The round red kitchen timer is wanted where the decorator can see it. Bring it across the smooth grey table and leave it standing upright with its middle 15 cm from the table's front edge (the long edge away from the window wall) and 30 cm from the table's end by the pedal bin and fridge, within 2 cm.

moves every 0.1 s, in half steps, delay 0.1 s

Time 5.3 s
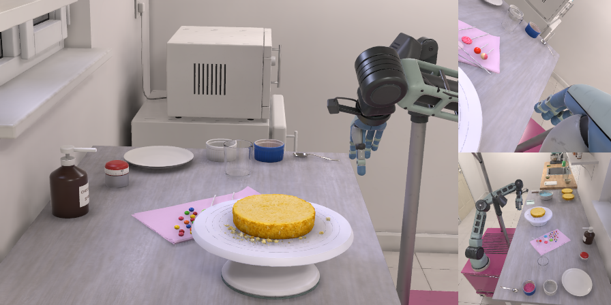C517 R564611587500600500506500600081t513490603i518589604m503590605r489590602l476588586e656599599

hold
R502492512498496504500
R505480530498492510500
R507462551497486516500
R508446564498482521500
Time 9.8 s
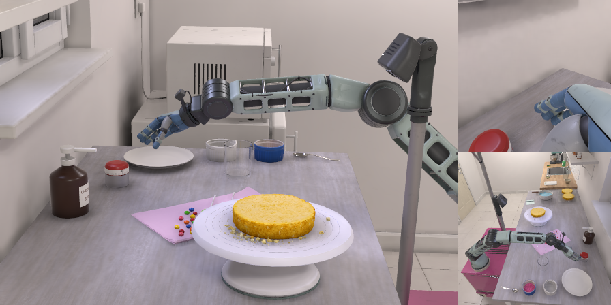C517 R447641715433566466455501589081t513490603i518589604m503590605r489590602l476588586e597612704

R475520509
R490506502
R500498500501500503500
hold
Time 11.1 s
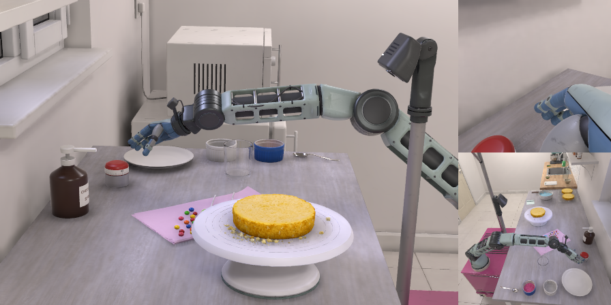C517 R444643716431564465455500589081t513490603i518589604m503590605r489590602l476588586e594615703

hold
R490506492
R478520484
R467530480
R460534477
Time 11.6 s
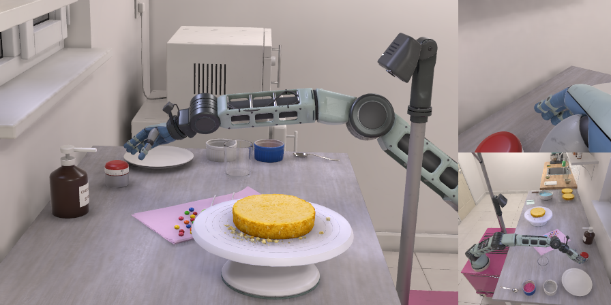C517 R440647713431564465455500589081t513490603i518589604m503590605r489590602l476588586e590620702

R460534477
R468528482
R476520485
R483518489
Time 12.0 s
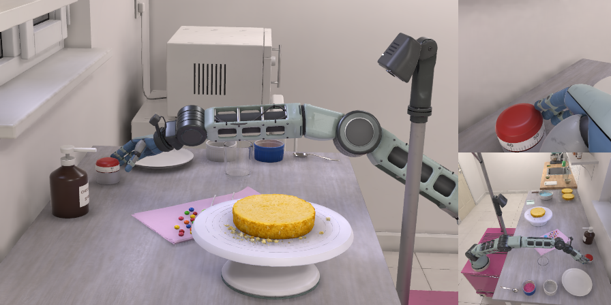C517 R432653710431564466455500589081t513490603i519592603m503590605r489590602l476588586e582629698

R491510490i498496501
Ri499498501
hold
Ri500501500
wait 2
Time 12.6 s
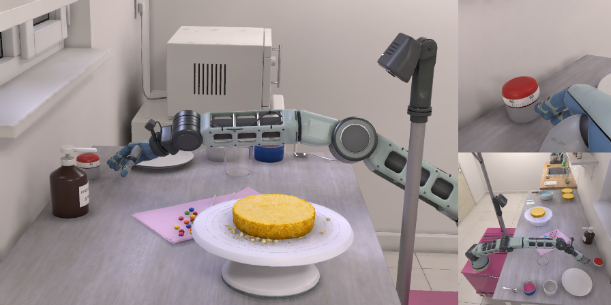C517 R431655709431564465455500589081t513490603i517589604m503590605r489590602l476588586e581631697

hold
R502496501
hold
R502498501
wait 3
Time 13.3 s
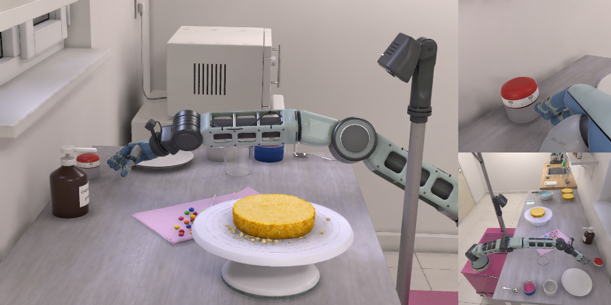C517 R431655709431564465455500589081t513490603i517589604m503590605r489590602l476588586e581631697

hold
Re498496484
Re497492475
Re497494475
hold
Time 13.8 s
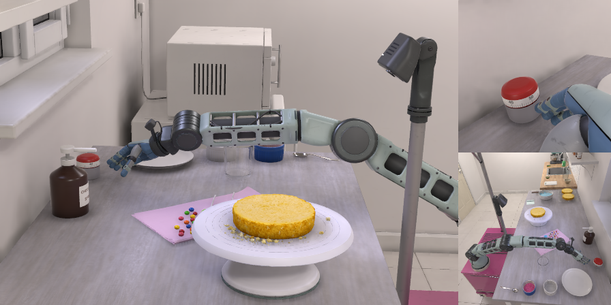C517 R431655709431564465455500589081t513490603i517589604m503590605r489590602l476588586e581630694

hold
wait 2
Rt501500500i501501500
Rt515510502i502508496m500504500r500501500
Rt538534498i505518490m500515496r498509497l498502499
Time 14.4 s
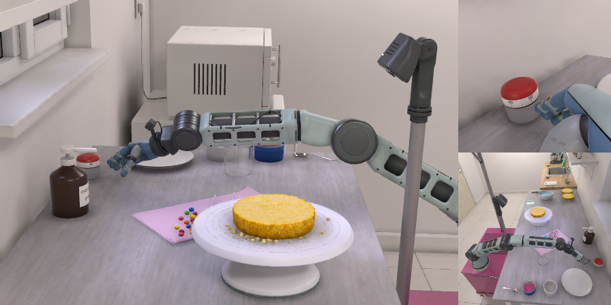C517 R431655709431564465455500589081t516491604i518590604m503591605r489590602l476588586e581630693

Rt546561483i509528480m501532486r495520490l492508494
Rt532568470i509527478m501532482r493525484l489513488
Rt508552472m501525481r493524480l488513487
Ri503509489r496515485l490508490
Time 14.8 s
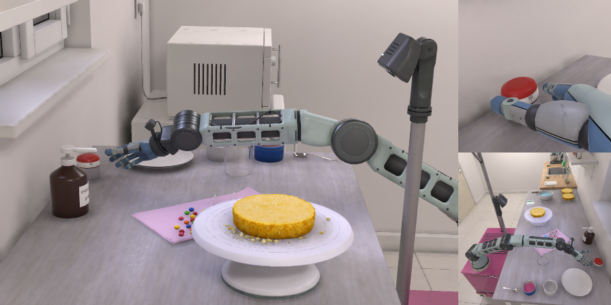C517 R431655709431564465455500589049t564561580i527619583m504627588r483617587l466599577e580630693

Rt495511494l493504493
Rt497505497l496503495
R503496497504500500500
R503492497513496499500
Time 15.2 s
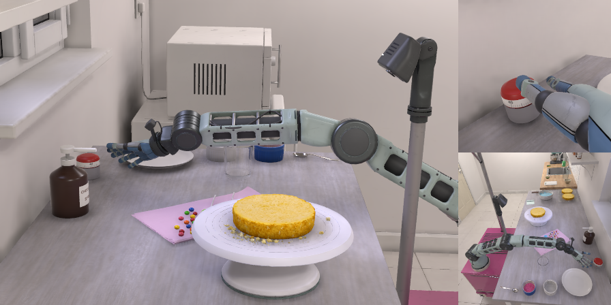C517 R431655709431565466455499589041t558573573i528621581m504632582r481624578l459603570e581630693

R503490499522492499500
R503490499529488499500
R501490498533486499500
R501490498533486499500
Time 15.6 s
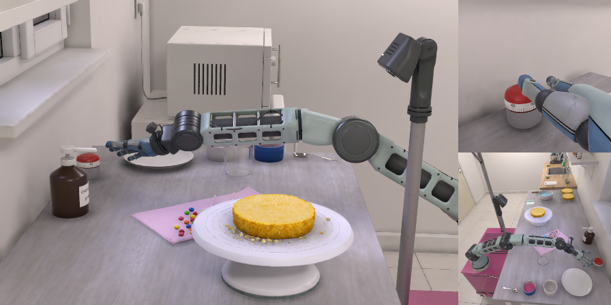C517 R431653709434571475448481583040t558573573i528621581m504632582r481624578l459604569e581628691

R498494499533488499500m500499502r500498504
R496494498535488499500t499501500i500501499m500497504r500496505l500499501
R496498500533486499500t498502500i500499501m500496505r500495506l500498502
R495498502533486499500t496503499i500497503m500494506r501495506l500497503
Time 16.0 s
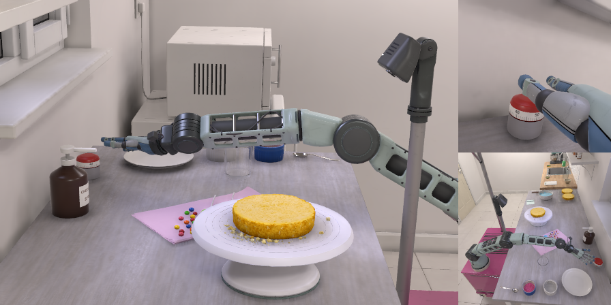C517 R430653710437576487440462570038t557574573i528621581m504629586r481620583l459602571e581628689

R492500503535486499500t499500500i500499501m500500499r500502498l499500500
R490502502535486499500t502498500m500502498r500503497l500501498
R491504507532488501500
R487504510532488501500
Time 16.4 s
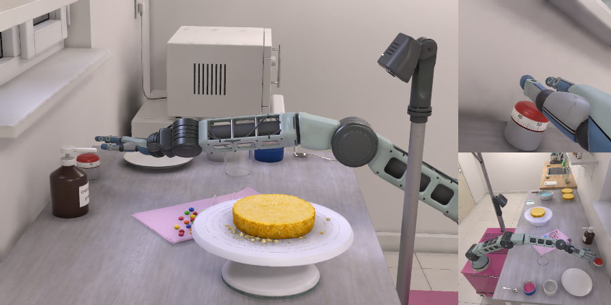C517 R428654712437578501434446552038t557574572i528620582m504629585r481622582l459601572e580630688

R486506512533486499500
R485510515535486499500
R484510517532488501500
R487508514526490500500
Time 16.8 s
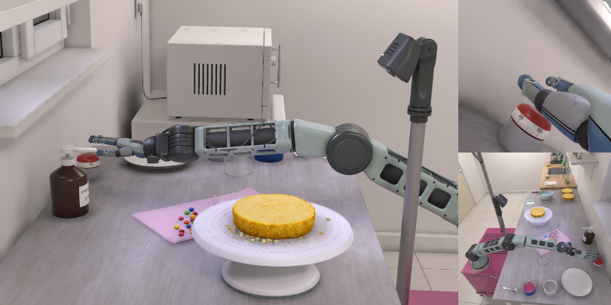C517 R424656715437576514429436530039t558573572i528620582m504629585r481622582l459602571e577636689

R491506511520492500500
R496500505511496500500
hold
hold
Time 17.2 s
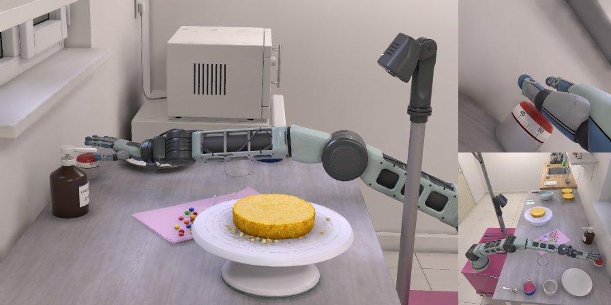C517 R423657717436575519428433521039t558573572i528620582m504629585r481622582l459602571e575639690

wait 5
R499502497i500496504m500496504r500498502l501495506
R496506498m500492508r501492508
R496508500i499496504m500496504l501495505
R497504501i499496504m500496504r500496504
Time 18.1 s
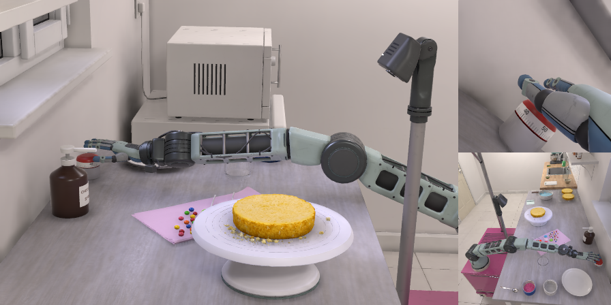C517 R422659717436575519428434521034t558573572i528616586m504623592r482616588l460597577e575641691

R496508498i500499502m500499501
R496508498t499501500i500498502m500498502r500498501l501498502
R496506498t500501500r500499500l500501500
R498502499l500501500
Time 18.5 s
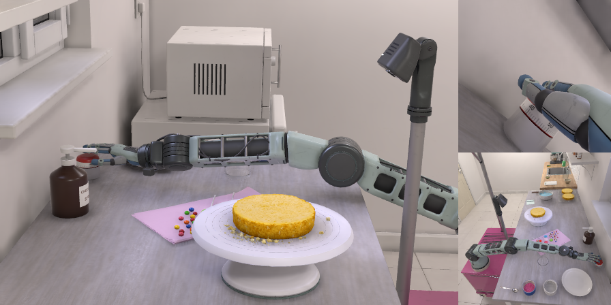C517 R421661718436575519428434521031t557574573i528613589m504622593r482613590l461595578e573644691

hold
hold
hold
R501500498i499496503m500496503r501495504l500499501
R501502498t500499500
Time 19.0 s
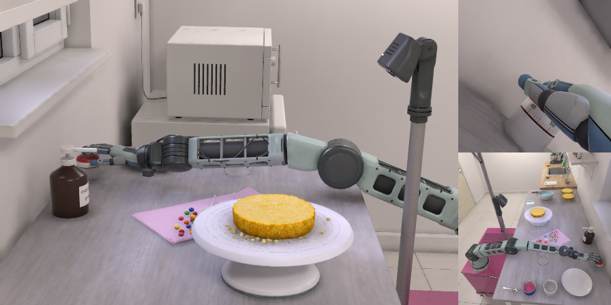C517 R420662718436575519428433521030t558574573i527612589m504621594r482613590l461596578e573645691

R501502498i499496503m500496503l500499500
R501502498m500497502l500498501
R500502500i500499501m500499500r500498502l499502497
R500500500t499501500i500498502m500498501r500496503l500500499
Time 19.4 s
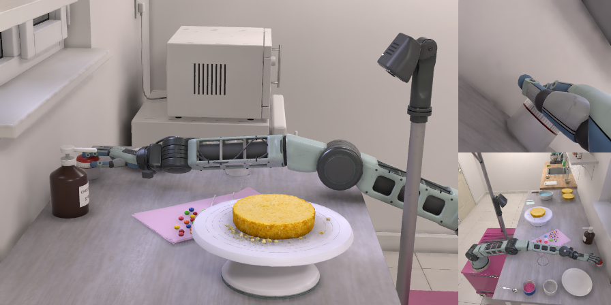C517 R420662718436575519428433521027t558573572i527609592m504616597r483609593l461595579e573646691

R501502498t500501500i500499501m500499501r500500501l501497502
hold
R506502496
R509500493m501499501r501500500
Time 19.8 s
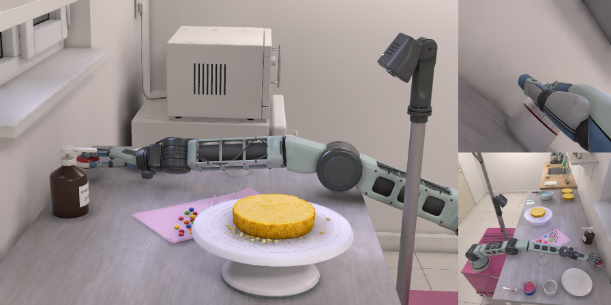C517 R420663718436574519429433521027t558574573i527609592m504617597r482610593l462592580e573645691

R511500489t500499500i500498501
R515500489i500498501m501498502r501500500
R515498489r501498501
R514498493m500496502
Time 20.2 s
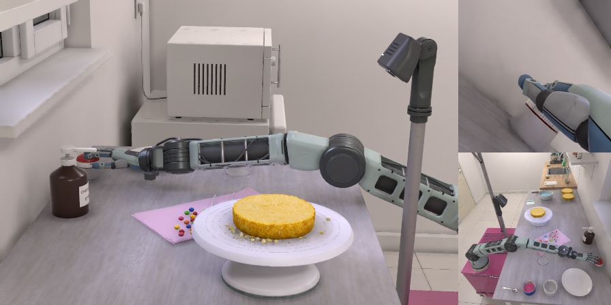C517 R422663716436574519429433521027t558574572i527608592m505618597r482611592l462592581e574640686

R509498495m500497502r501497501
Ri500501500m500496502r501497502
Ri500501500m500497502
Rm500496503r500497502
hold
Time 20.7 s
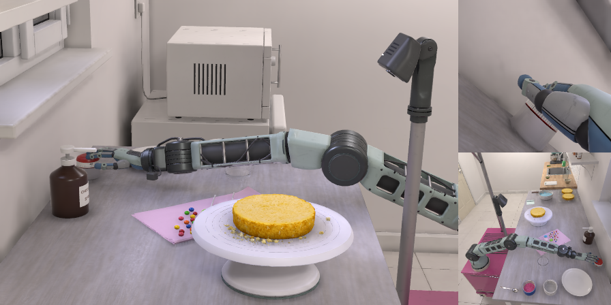C517 R423663716436574519429433521027t558573573i527609593m505617597r483609593l462592581e575638684

R498498499
R493496501
R490496504m500496502
R490496509r501498502
R494502510
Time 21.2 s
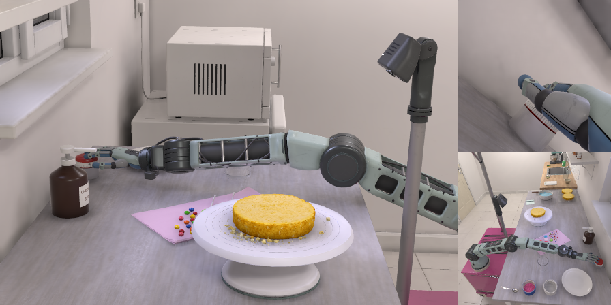C517 R421662716436574519429433521026t558573573i527609593m505615598r483608594l462592581e573643689

R497506507499500497500m500498501r500499501
R499508502m499498502r500499501
R503510499499502497500
R504508495
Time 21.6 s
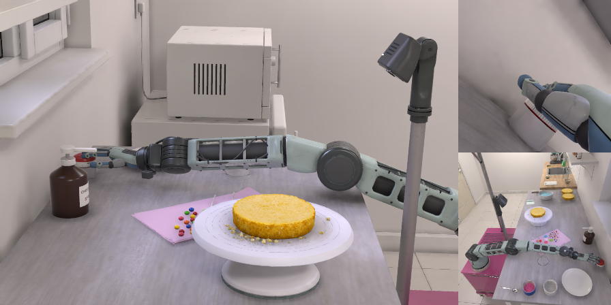C517 R420663717436575519428434521027t558573573i527609592m506617597r482610593l462592581e573646691

R509504495500500496500
R514502493498500495500i500499500
R517502490496500494500m499494504r501496503
R517500490499500493500i500498501m499493505r501495503
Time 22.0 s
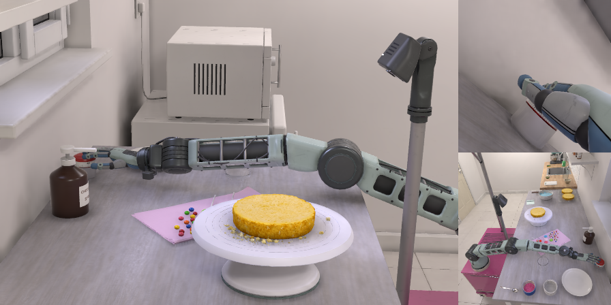C517 R422663716438576519427435522028t558573573i527609592m504619595r482611592l462592581e574642690

R516502492499500493500m500492506r502494504
R511504494i500499501m500491506
Rm501490507
Rm501489507r502494505
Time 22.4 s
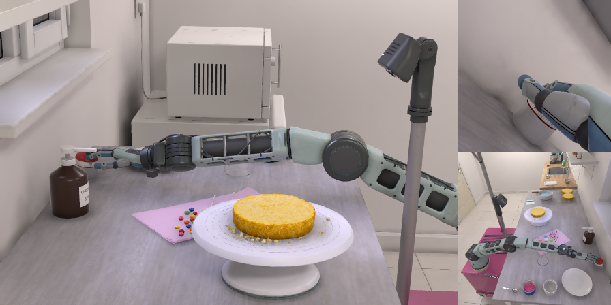C517 R424662715440577519426437522028t558573573i527608593m504619595r482611592l462592581e575639689

Rm501488507r503493505
Rm500488508
R501506498m500488508
R499504497m500488508r502493504
R496502498m500488508
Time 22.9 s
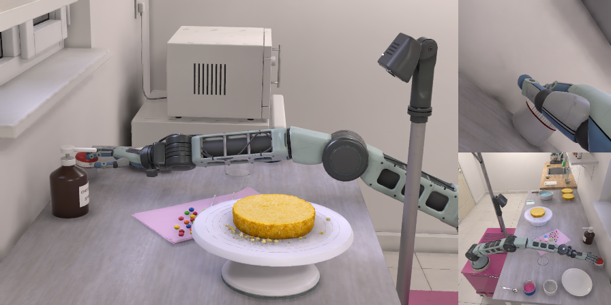C517 R423662715439577519426437522027t558573573i527608593m505618596r482610593l462592581e575639690

R496498498i500504497m500492505r502497502l499503498
R500496500r502499501
R503490499m501495503r502501500
R503486499m501496502r501502499
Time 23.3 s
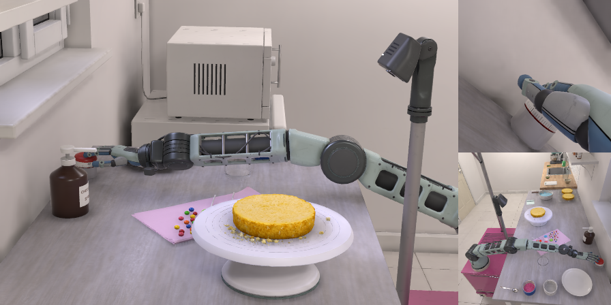C517 R422661715440578519425437522027t558573573i527611590m504614599r484607594l461595579e574642692

R502484501500500500500m501499500r499504497
R500488506506500502500m500505497r498503497
R495494513513500505500m499507495
R491504516513500505500m499506496r499501499
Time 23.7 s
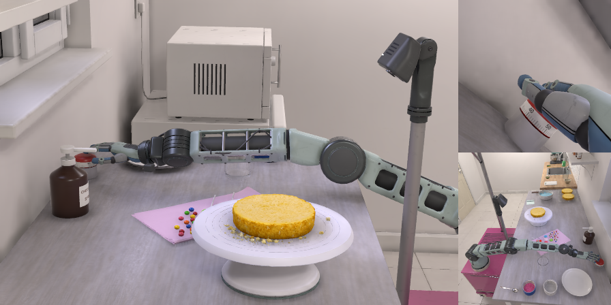C517 R422659717439577521426436520027t558573573i527612590m505614598r483611592l461595579e574643692

R492506514511502505500
R497504507507502503500m500502499
hold
hold
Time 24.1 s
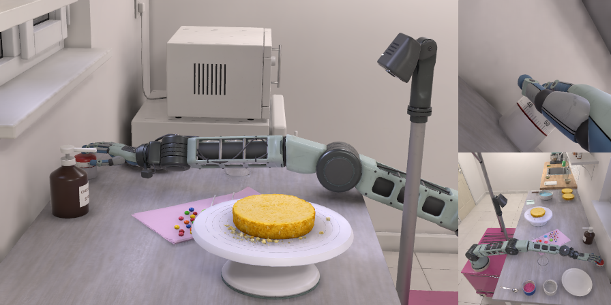C517 R420661720437573526428433516030t558573573i527612590m504619595r482612591l461595579e572646691

R501498498
hold
hold
R500502496
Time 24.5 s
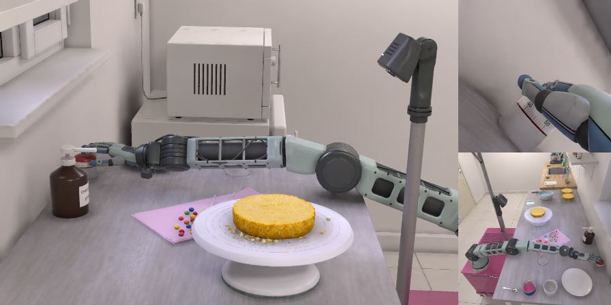C517 R420661720437573526428433517030t558573573i527612590m504619595r482612591l461595579e572647691

R498508495
R498512495
R498520495
R498524495
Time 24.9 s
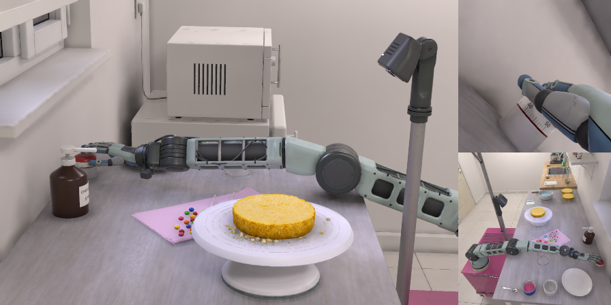C517 R419661719437573527429432516030t558573573i527612590m504619595r482612591l461595579e572648690

R503498499500500500500
hold
hold
hold
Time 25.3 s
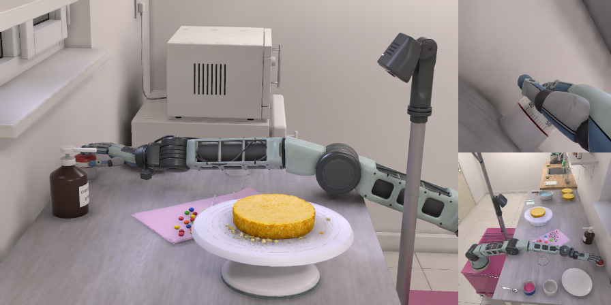C517 R420661719437573527428432516030t558573573i527612590m504619595r482612591l461595579e572647690

hold
R503502499
R503506497499498497500
R504508495
R505508498499500497500
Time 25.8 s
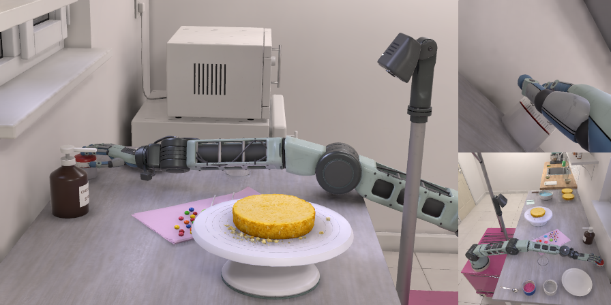C517 R420662719438574526428433516030t558573573i527612590m505619595r482612591l461595579e572647691

R504506495
R504506500499500497500
R505502498
R506500500i500498502
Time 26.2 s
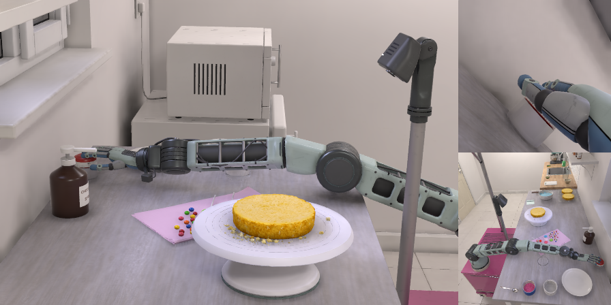C517 R420664719439575525427434517031t558573573i528614588m505620594r482612591l461595579e573646691

R507500503501502498500i499497503
R510500506i499496503m500498501
R512498507499502497500
R514498508500504496500i499495504m500498502
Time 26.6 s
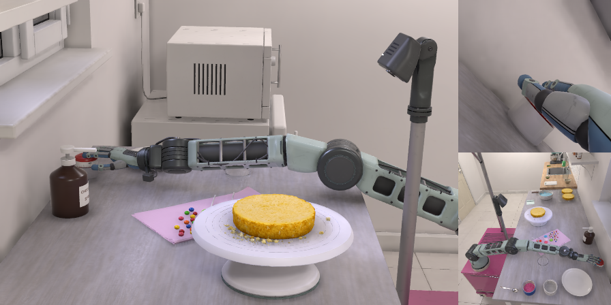C517 R422664720439575526426435517031t558573573i528614588m505620594r482612591l461595579e573643690

R516498509500504496500i499495504m500498502
R513500505i499494504
R508500506499502497500i498494505m500497502
hold
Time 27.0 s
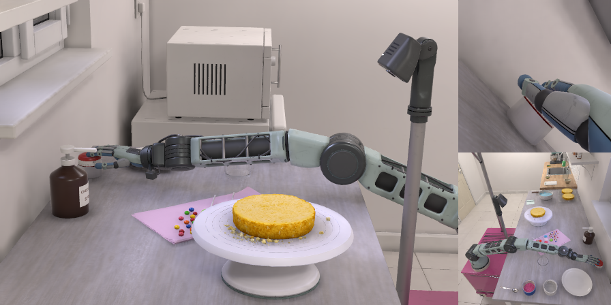C517 R424663722441576527425436518030t558573573i528613589m505620595r482612591l461595579e575640690

Ri498494505
hold
hold
R507502503
R510502506499504497500i497494505
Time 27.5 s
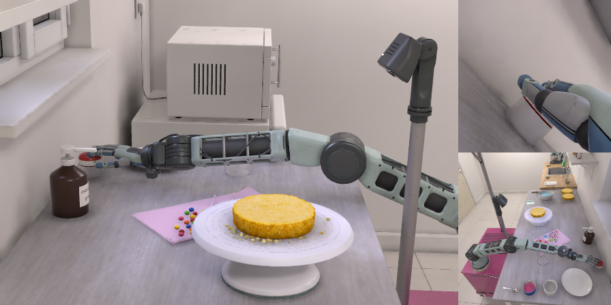C517 R424663722442577527425436519030t558573573i528612589m505619595r482612591l461595579e575640690

R514502508i497493505
R518502510498504495500
R521500513498504495500m500498502
R520500515498506495500i498493506
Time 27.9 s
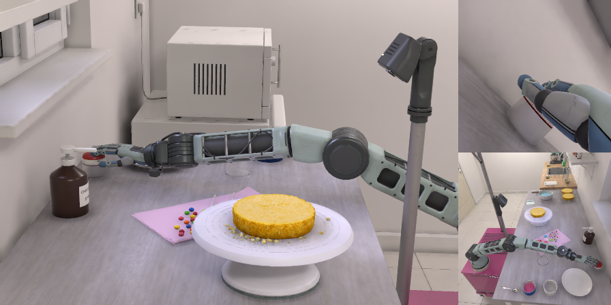C517 R427663725444578528424438521030t558573573i527612589m505619595r482612591l461595579e577636690

R519502512
R517502511500504496500
R514502508500504496500
R510500506
